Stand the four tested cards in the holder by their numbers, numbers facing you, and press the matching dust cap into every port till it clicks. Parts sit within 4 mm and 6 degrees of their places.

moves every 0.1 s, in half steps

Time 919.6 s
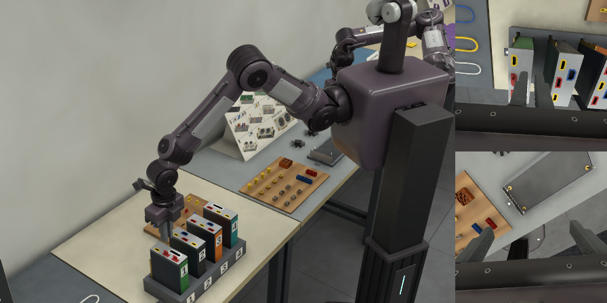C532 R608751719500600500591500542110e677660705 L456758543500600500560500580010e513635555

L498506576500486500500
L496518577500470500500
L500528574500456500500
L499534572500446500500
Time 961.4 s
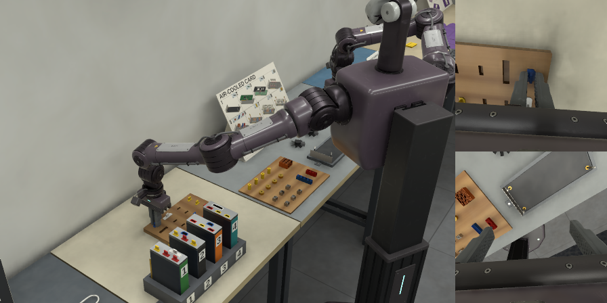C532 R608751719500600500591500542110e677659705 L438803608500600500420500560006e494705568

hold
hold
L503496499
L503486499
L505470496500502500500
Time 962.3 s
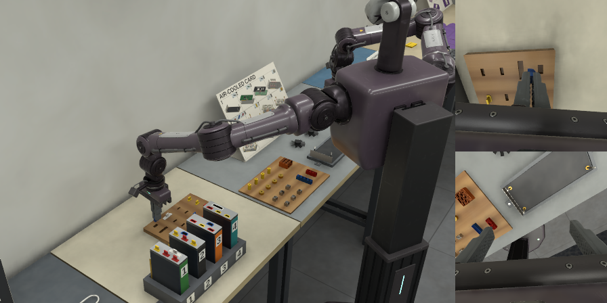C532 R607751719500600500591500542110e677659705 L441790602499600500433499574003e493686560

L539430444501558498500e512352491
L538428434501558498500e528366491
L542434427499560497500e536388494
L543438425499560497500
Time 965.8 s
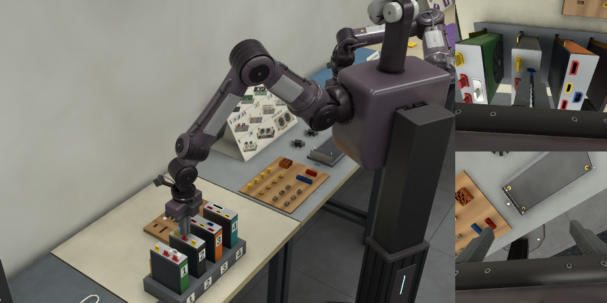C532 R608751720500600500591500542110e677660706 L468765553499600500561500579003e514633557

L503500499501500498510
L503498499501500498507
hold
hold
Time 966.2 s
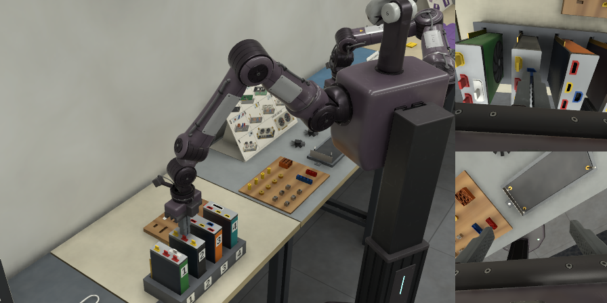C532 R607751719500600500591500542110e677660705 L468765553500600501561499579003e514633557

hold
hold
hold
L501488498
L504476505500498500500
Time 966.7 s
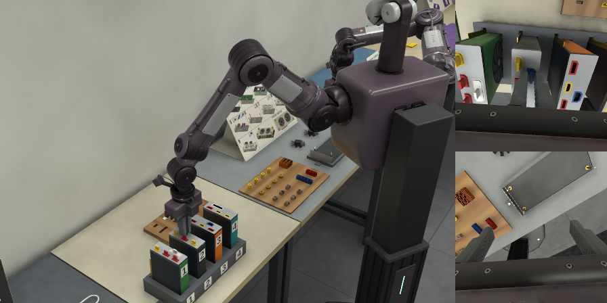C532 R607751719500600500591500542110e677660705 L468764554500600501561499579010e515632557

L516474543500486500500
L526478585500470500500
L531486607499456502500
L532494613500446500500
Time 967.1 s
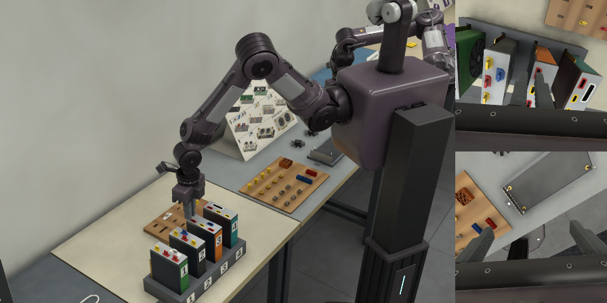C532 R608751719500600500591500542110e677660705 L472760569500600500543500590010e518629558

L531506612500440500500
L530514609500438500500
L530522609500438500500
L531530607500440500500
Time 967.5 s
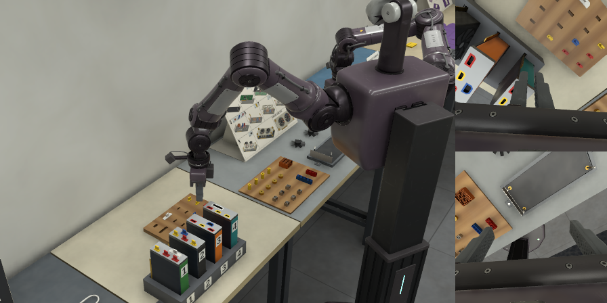C532 R608751719500600500591500542110e677660705 L478763594500600500498500600010e512635557

L531544603500440500500
L528556596500440500500
L526568585500440500500
L522576572502442501500
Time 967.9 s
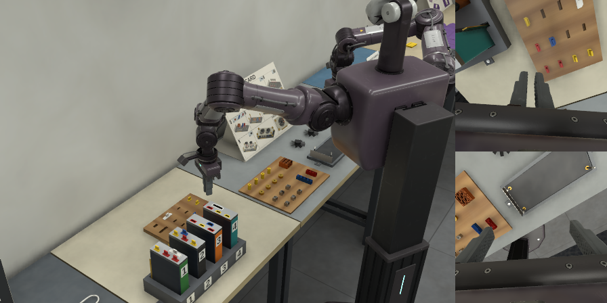C532 R608751720500600500591500542110e677660705 L484775616500600499455501589010e497658560

L517578557502446501500
L514578543502446501500
L513570529500456500500
L513556517500472500500
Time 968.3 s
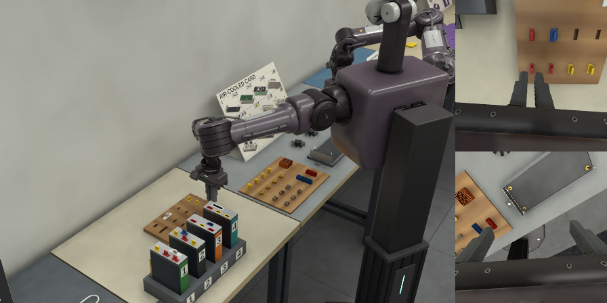C532 R607751719500600500591500542110e677660705 L486792626500600500424500565010e493691560

L508538510500486500500
L505522503
L502508501
L501500498
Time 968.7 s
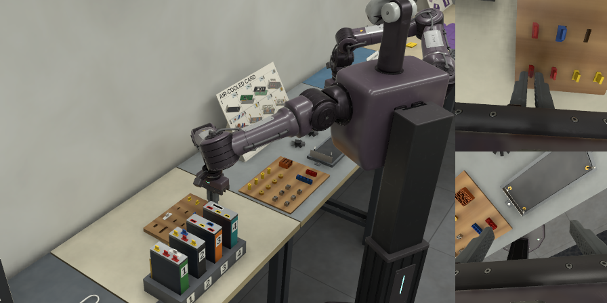C532 R608751719500600500591500542110e677660705 L487799628501600500420501560010e495699561

hold
L504498498
hold
hold
L503510499
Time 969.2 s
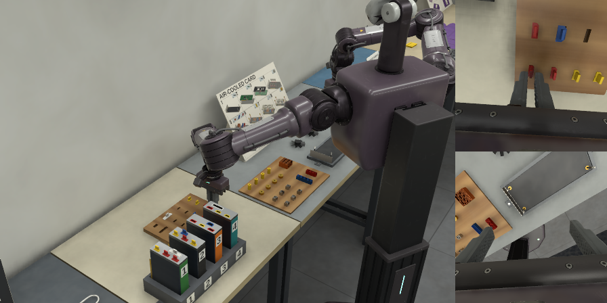C532 R608751719500600500591500542110e677660705 L487799628501600500420501560010e495699561

L503520499501502503500
L503518499
L502510497500500500490
hold
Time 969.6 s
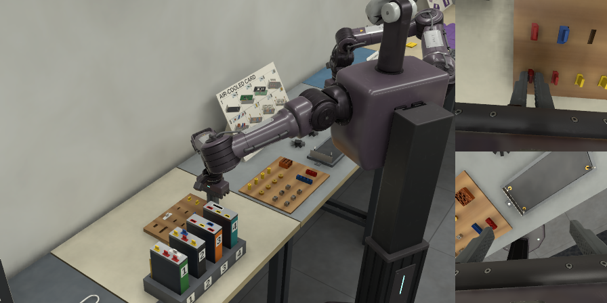C532 R608751719500600500591500542110e677660705 L487803628500600500420500560010e495701561

hold
hold
L503496499
L503484499
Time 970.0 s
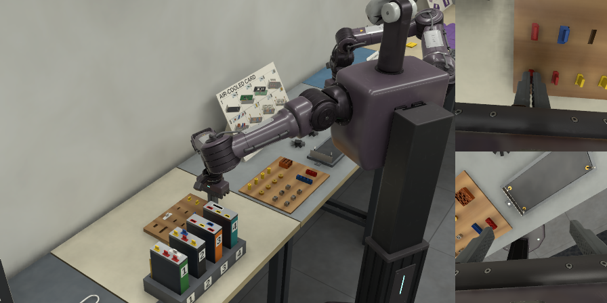C532 R608751719500600500591500542110e677660705 L487802628500600500420500560003e495702561

L502466497500502500500
L501442482500514500500
L500424469502528501500
L501416459500540500500e493352500
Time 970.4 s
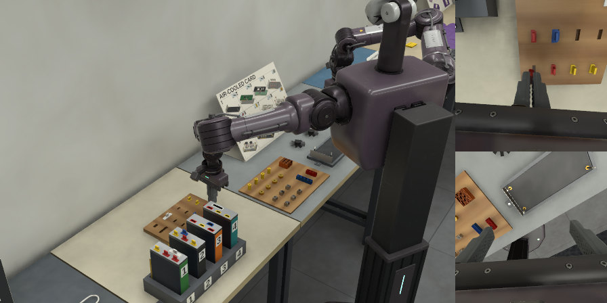C532 R607751719500600500591500542110e677660705 L487789624500600500430499572003e493685560

L506414452500548500500e511352502
L503412441500552500500e532352494
L502412427500556500500
L502418415500558500500
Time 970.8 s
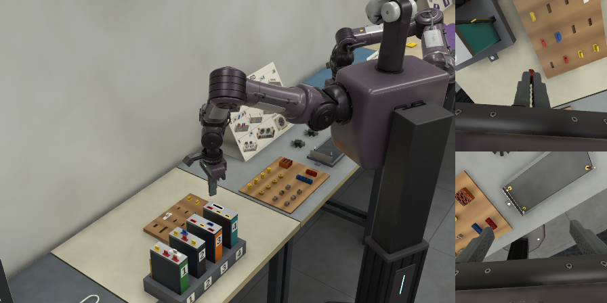C532 R608751719500600500591500542110e677660705 L487770610499600500465500594003e500651559

L502426408500560500500e578398475
L502440401498560499500e580420471
L501454393498560499500e578436475
L500466388500560500500e571458468
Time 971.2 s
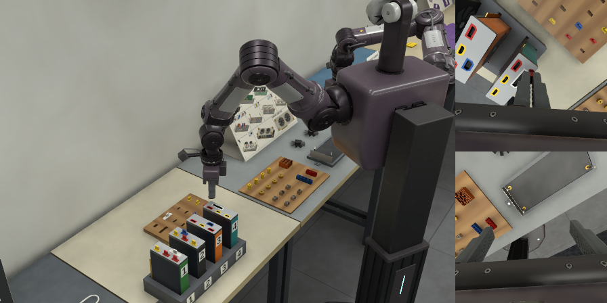C532 R608751719500600500591500542110e677660705 L487758587500600500510500600003e519631553

L501478386500560500500e559470475
L502494389500560500500
L503506399500556500500
L502514419500546500500
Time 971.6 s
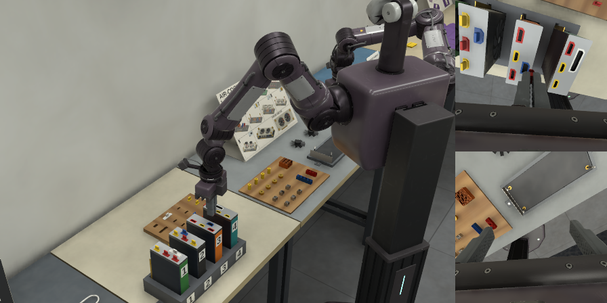C532 R608751719500600500591500542110e677660706 L487758565500600501550499587003e529625550

L501522440498532499500
L503522464497518501500
L503518483499508502500
L503510495
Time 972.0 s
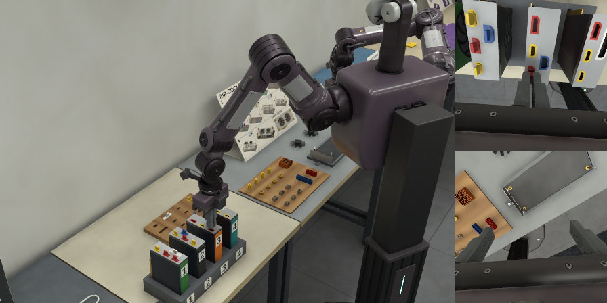C532 R607751719500600500591500542110e677660706 L487763558500600500560500580003e526627550

hold
hold
hold
L503502499
L502506497
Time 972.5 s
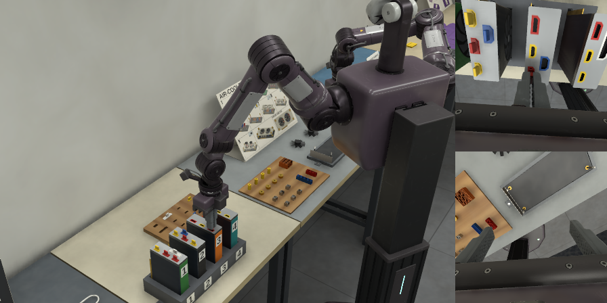C532 R608751719500600500591500542110e677660706 L487763558500600500560500580003e526627550

L502508497
L503510499
L503516499
L503520499
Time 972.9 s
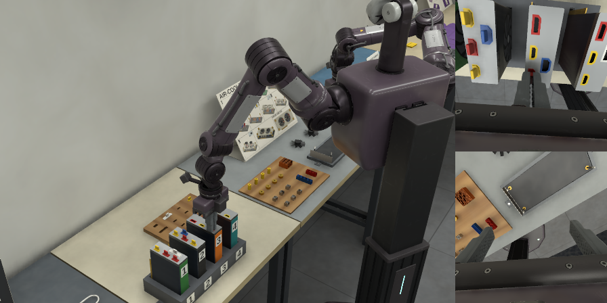C532 R608751719500600500591500542110e677660706 L487765558500600500560500580003e524629549

L503518499
hold
hold
hold
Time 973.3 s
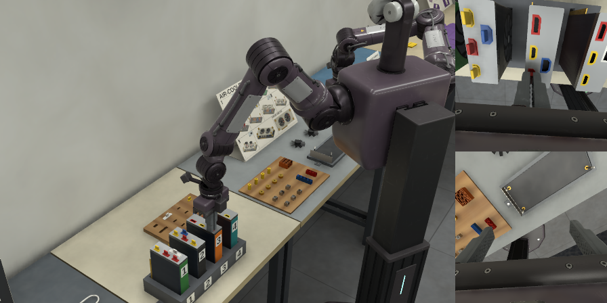C532 R608751720500600500591500542110e677660706 L487765558499600500560501580003e524629549

L503508499
L503500499501500498510
L503498499501500498507
hold
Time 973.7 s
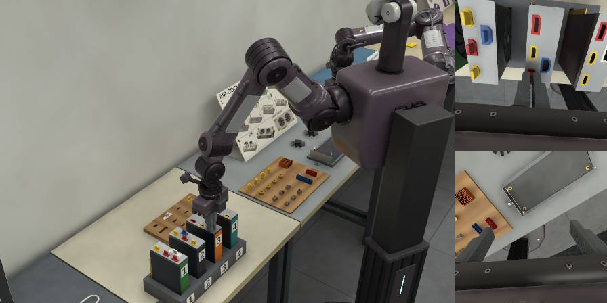C532 R607751719500600500591500542110e677660706 L487765558500600500560500580003e524629549

hold
hold
hold
hold
L503488499
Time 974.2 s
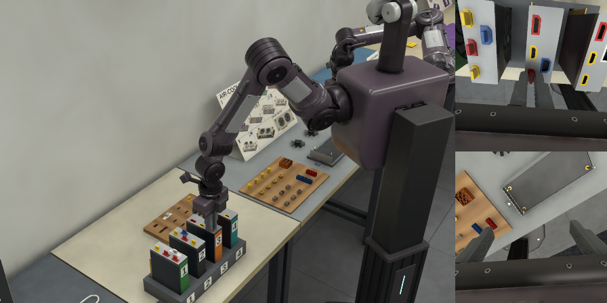C532 R608751719500600500591500542110e677660706 L487765558500600500560500580010e524629549

L502476504500498500500
L493468526500486500500
L481468554500472500500
L473478572500456500500
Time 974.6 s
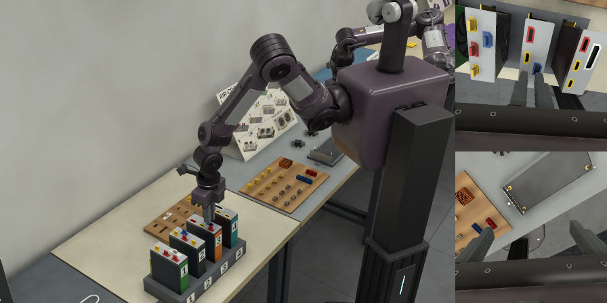C532 R608751719500600500591500542110e677660706 L485759564500600500551500586010e527627550

L469492582500444500500
L466508584500440500500
L469520582500440500500
L472534577499440502500
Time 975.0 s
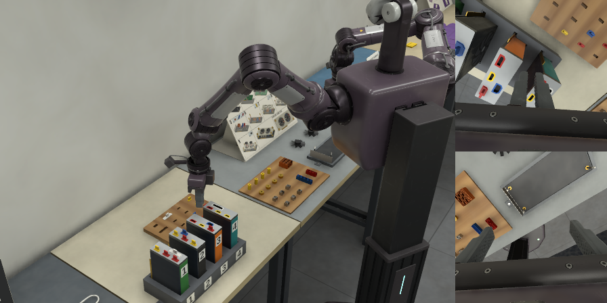C532 R607751719500600500591500542110e677660706 L477761583501600500510500600010e517634550

L474546571499440502500
L479560562500440500500
L482572552502440501500
L486578543501440503500
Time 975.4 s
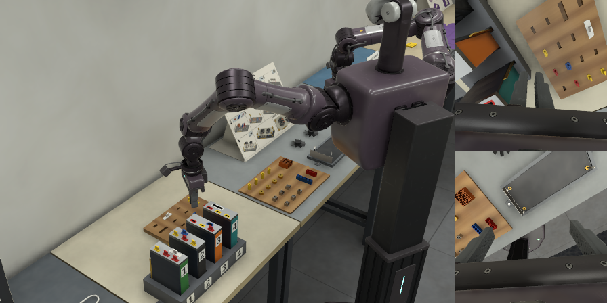C532 R608751719500600500591500542110e677660705 L472774597500600500464500593010e503651553

L489580533499440502500
L494578525500442500500
L497572517500446500500
L498556511499460502500
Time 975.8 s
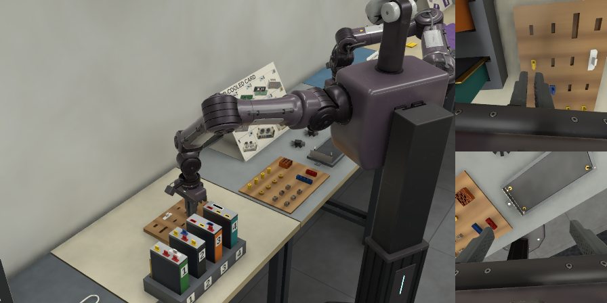C532 R607751719500600500591500542110e677660705 L469791603501600500428501569010e496669556

L500542504501474503500
L502526501
L503514499500496500500
hold
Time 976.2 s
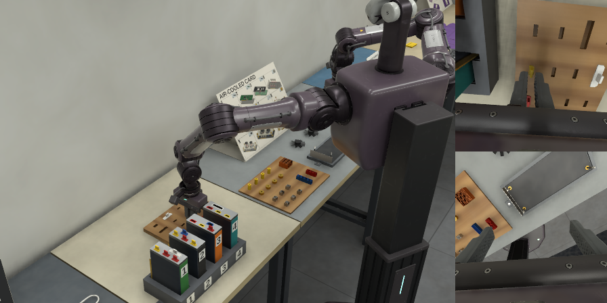C532 R608751719500600500591500542110e677660705 L469798604500600500420500560010e494676557

hold
hold
L503498499
L503500499
L503510499
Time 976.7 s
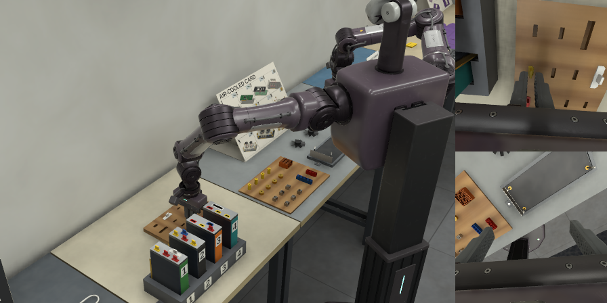C532 R608751719500600500591500542110e677660705 L469799604500600500420500560010e494676557

L503520499500502500500
L503518499
L503508499502500501490
L501502498
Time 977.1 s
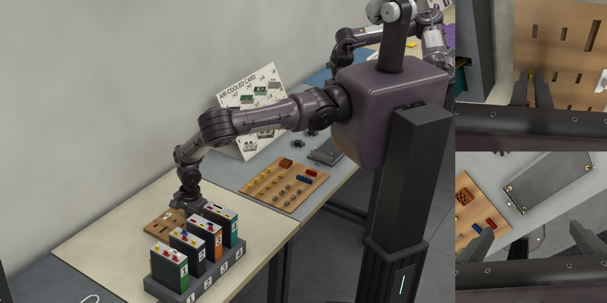C532 R607751719500600500591500542110e677660705 L469803604500600500420500560010e494679558

hold
hold
L503496499
L503486499
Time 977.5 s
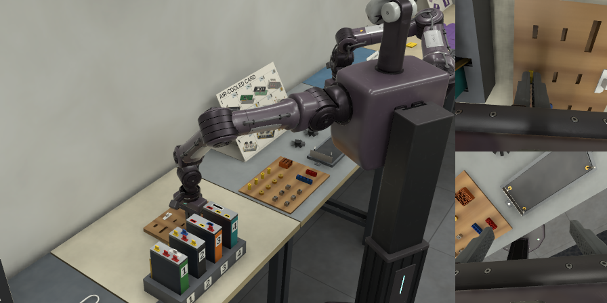C532 R608751719500600500591500542110e677660705 L469802604500600500420500560003e494679558

L504474498500502500500
L505456491500514500500
L506442483500530500500
L509430473500544500500
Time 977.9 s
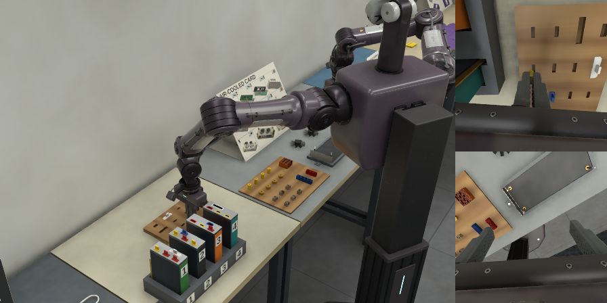C532 R607751719500600500591500542110e677660705 L469792602500600500431500572003e495670556

L512424468500554500500
L514422462500558500500
L514424457500560500500e539422486
L516428454500560500500e542428488
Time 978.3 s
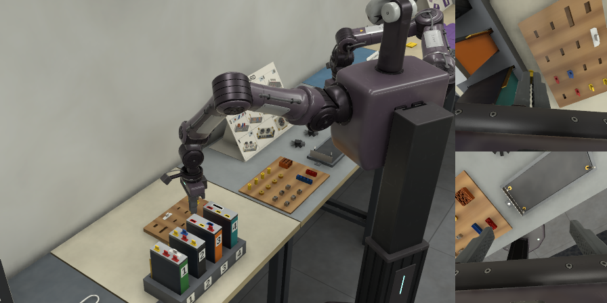C532 R608751719500600500591500542110e677660705 L472775593499600500469500595003e503652553

L516432451500560500500
L517436445500560500500
L520442440501560498500
L522452432499560497500
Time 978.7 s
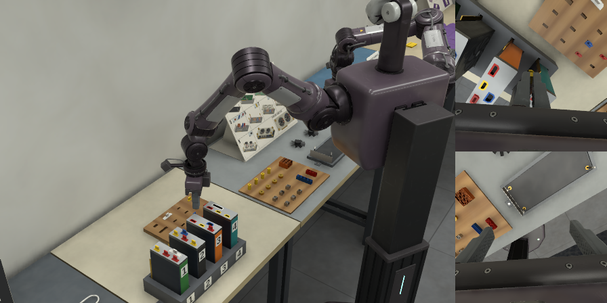C532 R608751719500600500591500542110e677660706 L476762581500600500515500599003e515635552

L523464427500560500500
L522480429500558500500
L520494435500552500500
L514508450500540500500
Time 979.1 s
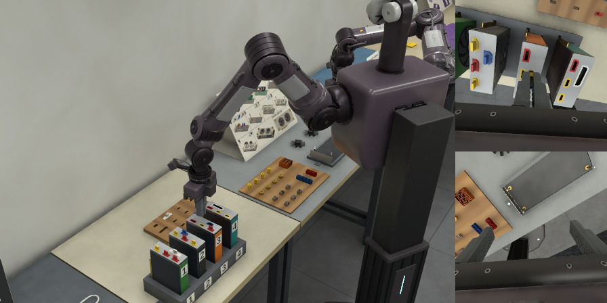C532 R608751719500600500591500542110e677660706 L480759566500600500553500585003e523627553

L511518467500526500500
L506518483500512500500
L504512493
hold
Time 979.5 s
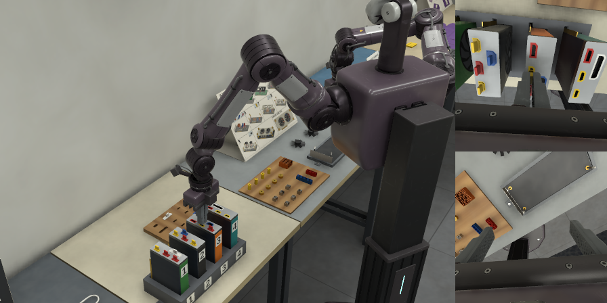C532 R607751719500600500591500542110e677660706 L481763563500600500560499580003e522628553

hold
L503498499
hold
hold
L501500498
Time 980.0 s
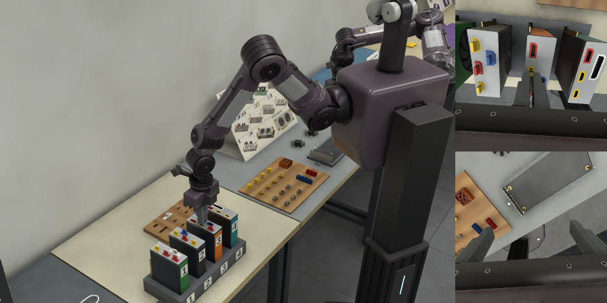C532 R608751719500600500591500542110e677660706 L481763563500600500560500580003e521628553

L501500498
L501502498
L503504499
L503506499
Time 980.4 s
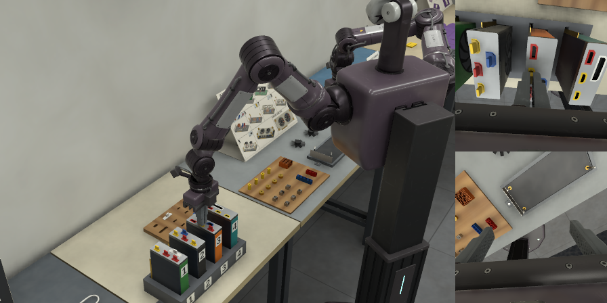C532 R608751719500600500591500542110e677660706 L480764563500600500560500580003e521629553

L503510499
L503516499
L503520499
L503516499
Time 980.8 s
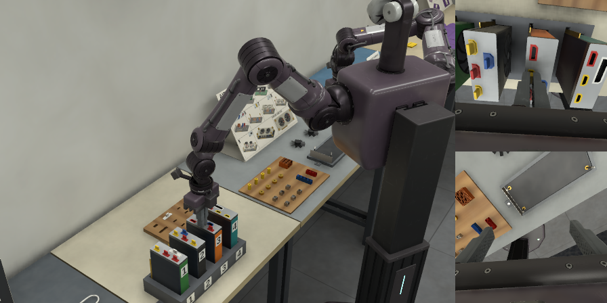C532 R608751720500600500591500542110e677660706 L480765563500600500560500580003e519630553

hold
hold
hold
L501508498
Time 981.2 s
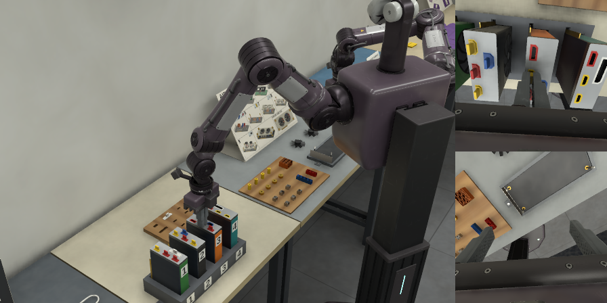C532 R608751720500600500591500542110e677660706 L480765563500600500560500580003e519630553

L501500498500502500510
L503498499500502500507
L503498499500500500500
hold
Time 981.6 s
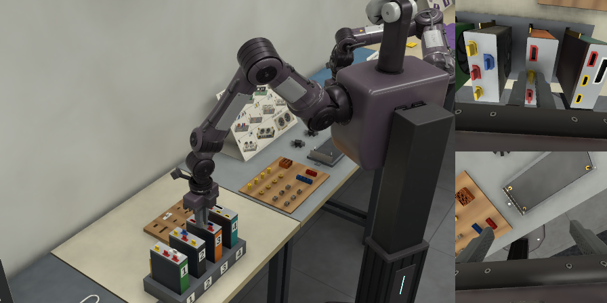C532 R607751719500600500591500542110e677660706 L480765563500600500560500580012e519630553

L504496498
L504486498
L502476504500498500500
L502470532500486500500
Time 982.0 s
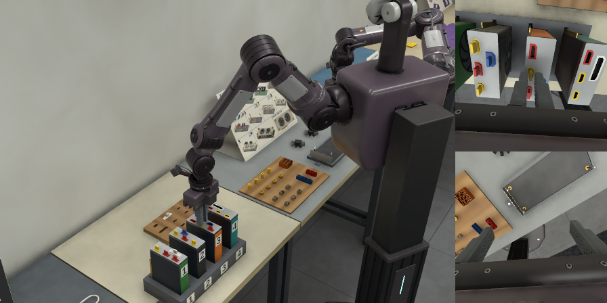C532 R608751719500600500591500542110e677660706 L480762564500600500558500581010e521628553

L501470561500472500500
L499478583500456500500
L498490592500444500500
L497506594500440500500
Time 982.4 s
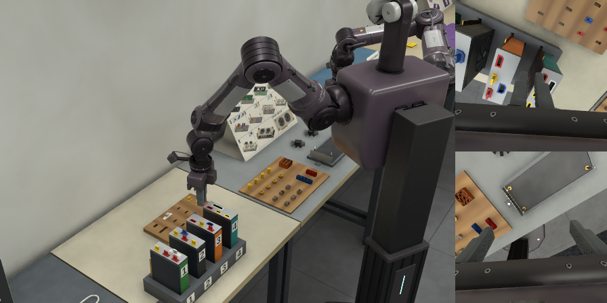C532 R608751720500600500591500542110e677660706 L479759583500600500526500596010e520629553

L498518592500440500500
L498532588500440500500
L500544582500440500500
L502558571499440502500
